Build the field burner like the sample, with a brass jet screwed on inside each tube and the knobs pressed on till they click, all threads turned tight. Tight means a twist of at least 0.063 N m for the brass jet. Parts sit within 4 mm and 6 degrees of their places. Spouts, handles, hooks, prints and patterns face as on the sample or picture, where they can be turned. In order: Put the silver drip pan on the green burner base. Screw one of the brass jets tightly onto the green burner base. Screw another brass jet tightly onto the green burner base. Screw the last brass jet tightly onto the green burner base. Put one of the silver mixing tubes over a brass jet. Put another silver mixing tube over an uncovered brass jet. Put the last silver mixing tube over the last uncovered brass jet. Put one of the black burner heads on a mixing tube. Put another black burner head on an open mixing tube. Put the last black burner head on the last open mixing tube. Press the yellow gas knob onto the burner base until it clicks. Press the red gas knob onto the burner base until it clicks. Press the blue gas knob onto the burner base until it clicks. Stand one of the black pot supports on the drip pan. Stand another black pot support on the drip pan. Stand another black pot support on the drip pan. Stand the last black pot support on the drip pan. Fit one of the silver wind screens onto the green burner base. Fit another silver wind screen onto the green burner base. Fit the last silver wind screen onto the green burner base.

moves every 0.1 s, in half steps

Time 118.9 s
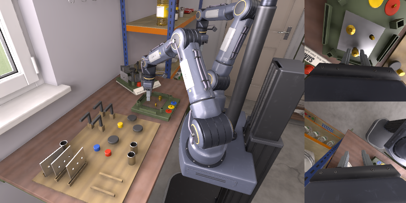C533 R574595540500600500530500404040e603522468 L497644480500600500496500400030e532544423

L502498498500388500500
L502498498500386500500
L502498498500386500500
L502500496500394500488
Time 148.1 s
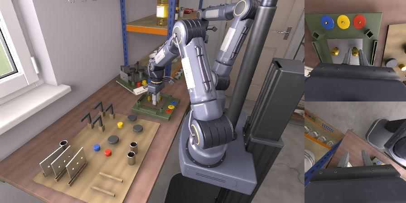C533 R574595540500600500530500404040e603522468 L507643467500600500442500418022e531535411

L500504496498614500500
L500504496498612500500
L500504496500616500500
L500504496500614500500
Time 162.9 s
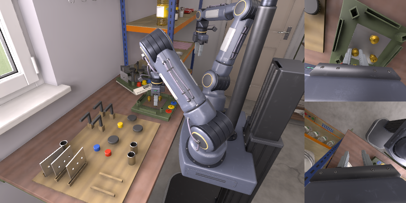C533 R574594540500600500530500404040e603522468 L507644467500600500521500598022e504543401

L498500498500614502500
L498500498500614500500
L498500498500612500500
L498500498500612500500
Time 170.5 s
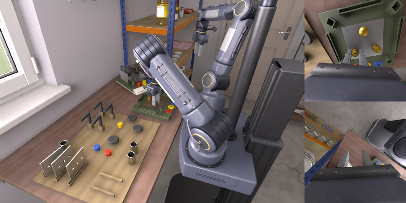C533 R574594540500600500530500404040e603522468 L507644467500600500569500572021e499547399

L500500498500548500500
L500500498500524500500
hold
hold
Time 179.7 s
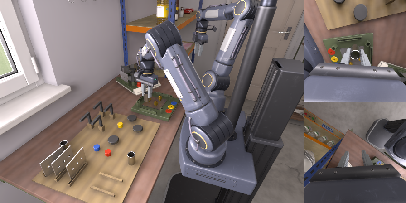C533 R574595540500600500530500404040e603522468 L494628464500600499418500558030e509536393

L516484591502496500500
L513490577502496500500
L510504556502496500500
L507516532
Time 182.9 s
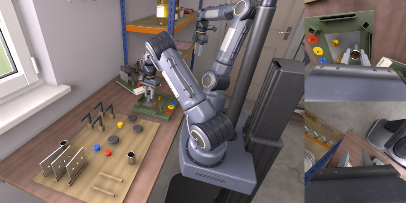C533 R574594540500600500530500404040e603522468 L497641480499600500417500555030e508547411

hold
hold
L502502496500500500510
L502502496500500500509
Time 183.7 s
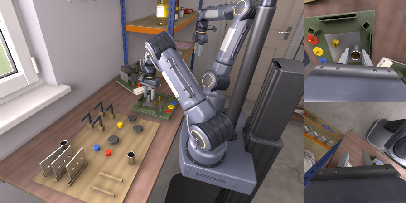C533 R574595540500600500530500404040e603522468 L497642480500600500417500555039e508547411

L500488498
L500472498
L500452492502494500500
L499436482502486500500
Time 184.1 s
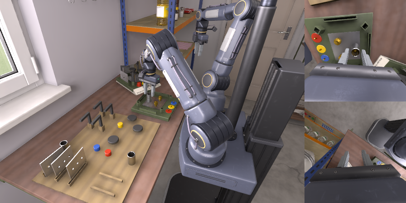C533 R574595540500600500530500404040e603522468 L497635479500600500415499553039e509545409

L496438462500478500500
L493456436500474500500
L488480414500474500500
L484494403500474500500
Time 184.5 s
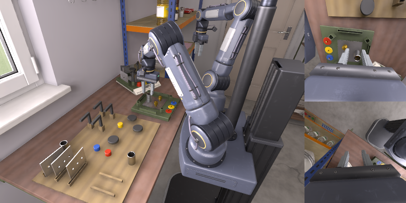C533 R574594540500600500530500404040e603522468 L495628465499600500407499536039e511537398

L483500397500474500508
L485504393500474500500
L487504396500476500500
L485504395498474500500
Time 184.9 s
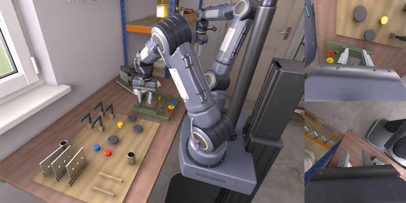C533 R574595540500600500530500404040e603522468 L492628443499600501402499518046e514530381

L483504393498474498500
L485504395500474498500
L485502395500476500500
L485502395500476500500
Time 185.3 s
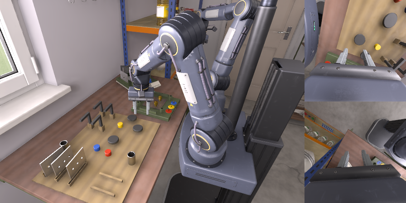C533 R574594540500600500530500404040e603522468 L489629421500600500400500499047e519526366

L485504395498474500500
L483504393498474500500
L485504395500474500500
L485504397500476500500
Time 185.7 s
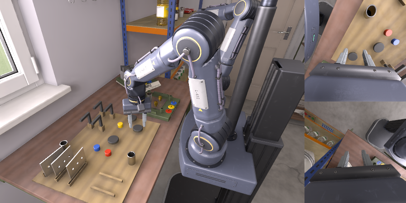C533 R574594540500600500530500404040e603522468 L486630399500600501402500480047e526525353

L485504395498476500500
L483504393498474500500
L486504403500476500500
L488508418500478500500
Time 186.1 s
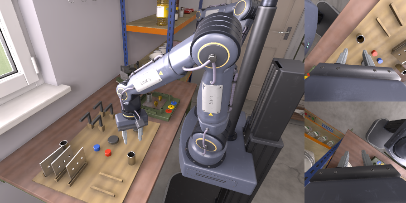C533 R574594539500600500530500404040e603522468 L483632378500600501407500463047e533524344

L491514440498482500500
L494522466498486500500
L497524484498492500500
L500518494
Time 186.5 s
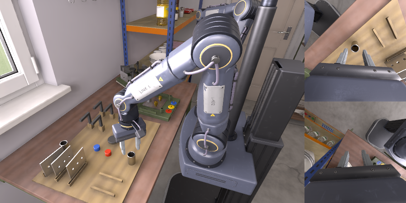C533 R574594539500600500530500404040e603522468 L481636371500600500411500455047e533525344

L502510500
L502506500
hold
hold
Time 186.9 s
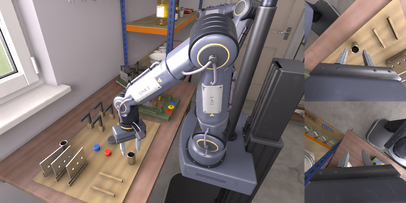C533 R574594539500600500530500404040e603522468 L482637371500600500411500455047e532525344

hold
hold
hold
L500498502
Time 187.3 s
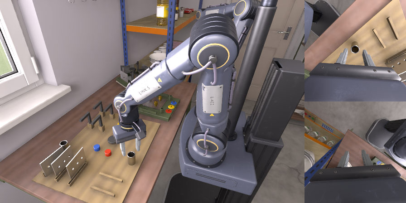C533 R574594539500600500530500404040e603522468 L482637371500600500411500455047e532525344

hold
hold
hold
L502516500502498500500
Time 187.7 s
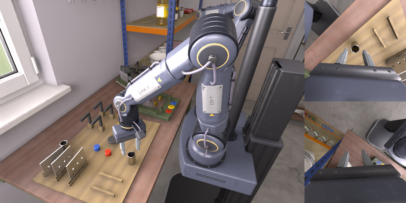C533 R574594539500600500530500404040e603522468 L481637372500600500411500455047e532525345

L502530500
L502538500
L502536500
L502528500
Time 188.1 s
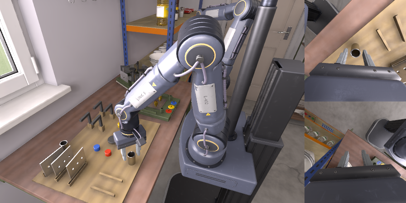C533 R574594539500600500530500404040e603522468 L482645372500600500411500454047e526526347

L500516498
hold
L502502498
L502500500
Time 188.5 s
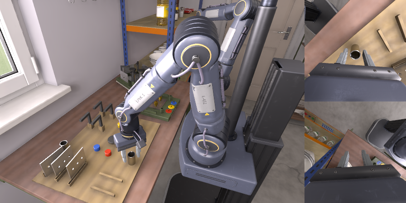C533 R574594539500600500530500404040e603522468 L482647372500600500411500454047e524526348

L500500500500500502460
L500498500500500502460
L502498498500500500460
hold
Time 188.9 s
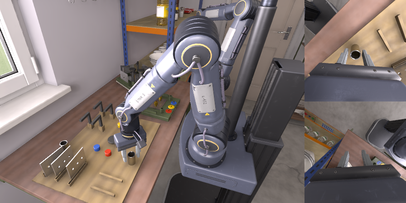C533 R574594539500600500530500404040e603522468 L482647372500600500411500454037e524526348

L500500500500500500460
L500500500500500500469
hold
hold
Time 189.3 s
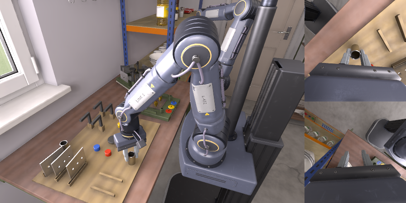C533 R574594539500600500530500404040e603522468 L482647372500600500411500454030e524526348

L502492500
L502478502
L507468514
L512468536
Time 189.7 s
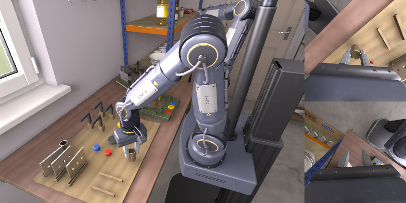C533 R574594539500600500530500404040e603522468 L482642374500600500411500454030e527526347

L519474559
L524478583500502500500
L528482595
L528484599
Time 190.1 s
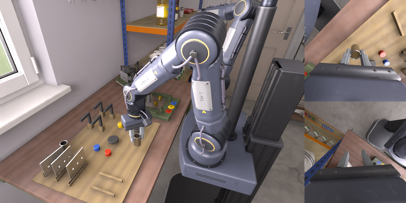C533 R574594540500600500530500404040e603522468 L487638391499600500411499455030e527525350

L531484601
L531482601502502500500
L531482601
L531482601
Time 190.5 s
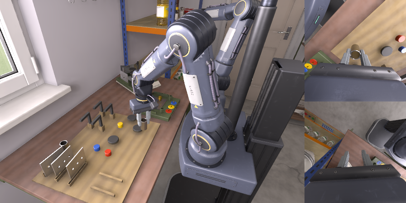C533 R574594540500600500530500404040e603522468 L493634413499600500410499456030e523525360

L530484597e491502562
L530484599
L528482599500502500500
L528482597
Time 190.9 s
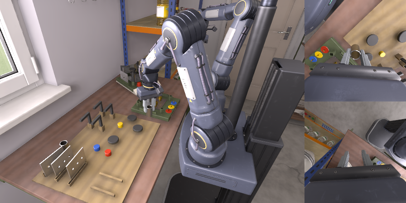C533 R574594540500600500530500404040e603522468 L499631435500600499410499456030e521526374

L528482597
L530484597502502500500
L530484595
L528484591
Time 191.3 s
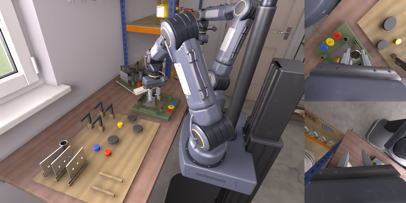C533 R574595540500600500530500404040e603522468 L504628456500600500410500457030e520529388

L523490577
L516504555
L509514532
L505520512
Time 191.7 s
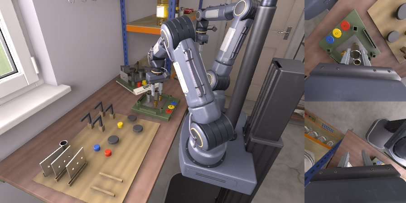C533 R574595540500600500530500404040e603522468 L507629467500600500410500457030e521532399

L502516502
L500508498
L500502498
hold
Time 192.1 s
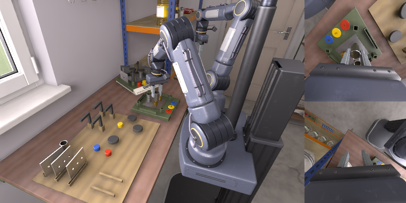C533 R574595540500600500530500404040e603522468 L507631467500600500410500457030e520533400

L502500496
hold
hold
hold
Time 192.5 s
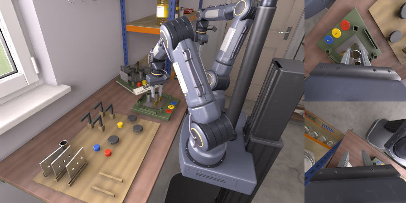C533 R574595540500600500530500404040e603522468 L507631467500600500410500457030e520533400

hold
hold
hold
hold
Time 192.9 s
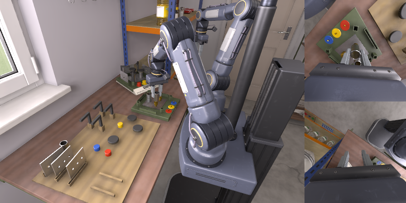C533 R574595540500600500530500404040e603522468 L507631467500600500410500457030e520533400

L500500496
L498504498500502500500
L498510498
L500512498
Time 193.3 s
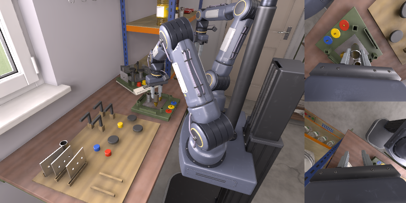C533 R574595540500600500530500404040e603522468 L507633467500600500409500458030e520534401

L500518498
L500524498
L500530498
L502530498
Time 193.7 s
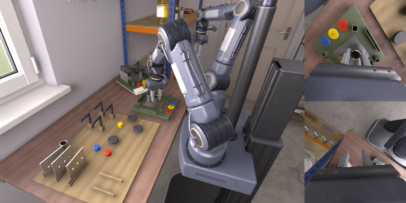C533 R574595540500600500530500404040e603522468 L507639467500600500409500458030e519535403

L502524498
L502514498
L502506496
hold
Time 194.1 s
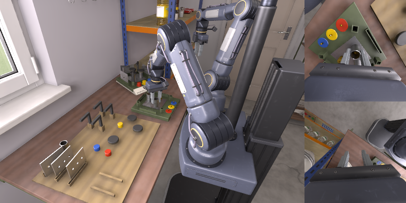C533 R574594540500600500530500404040e603522468 L507641467500600500409500458030e518536405

hold
L500498498
hold
hold
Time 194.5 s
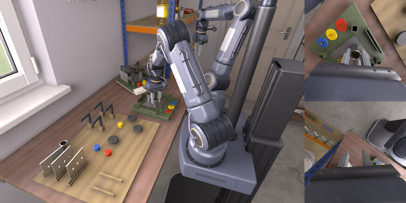C533 R574595540500600500530500404040e603522468 L507641467500600500409500458030e518537405

hold
L502498498500500500510
L502498498500500500508
hold
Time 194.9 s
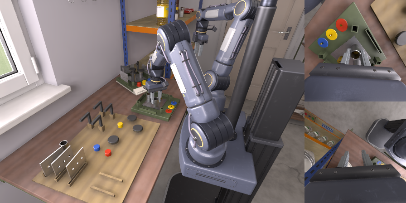C533 R574595540500600500530500404040e603522468 L507641467500600500409500458034e518537405

hold
hold
L502488498
L502474496
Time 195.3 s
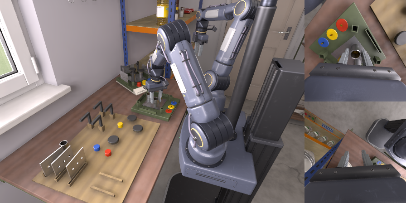C533 R574595540500600500530500404040e603522468 L507640467500600500409500458038e518536404

L496452492
L485432485
L467436469
L446458452
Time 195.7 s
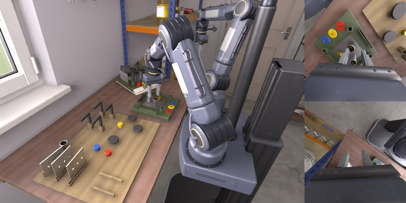C533 R574595540500600500530500404040e603522468 L502628463500600500409500458038e519532397

L429478439
L423490435500500500508
L421494433500502500500
L419496432
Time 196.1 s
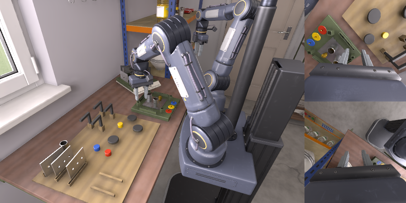C533 R574595540500600500530500404040e603522468 L485626449500600500409500459038e514531386

L419496430
L421494431
L419494430
L421494431
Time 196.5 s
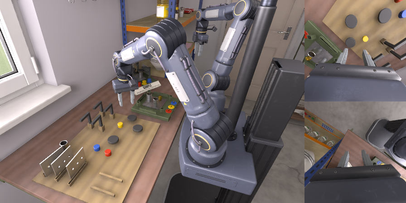C533 R574595540500600500530500404040e603522468 L468625434500600500409500459046e510532378

L419494430
L419496430
L419496432500502500500
L419496432
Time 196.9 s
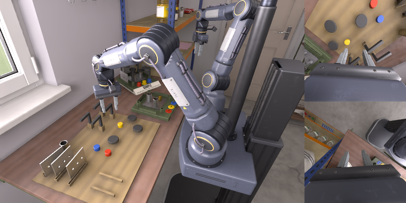C533 R574594540500600500530500404040e603522468 L450624420501600500408501460046e504534372

L421494431
L421494431
L419494430
L419496432
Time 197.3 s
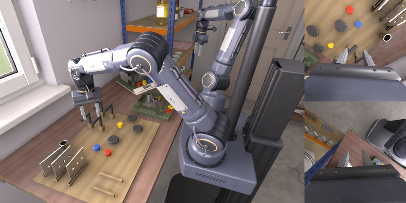C533 R574594540500600500530500404040e603522468 L433623405501600501408501460046e498539368

L419494432
L421496431498502502500
L425502435
L427510439
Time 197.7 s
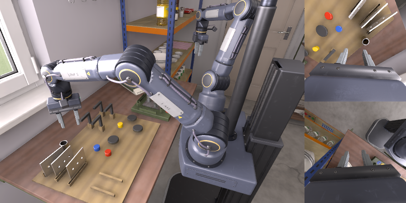C533 R574594540500600500530500404040e603522468 L417623391500600500408500461046e490547365

L444528452500500500500
L462548466
L481554483
L494546494
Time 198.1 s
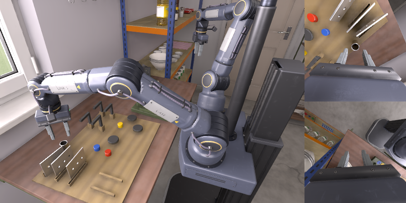C533 R574594539500600500530500404040e603522468 L409633385501600500408501461046e483556365

L500532498
L502520498
L502508500
L502502500
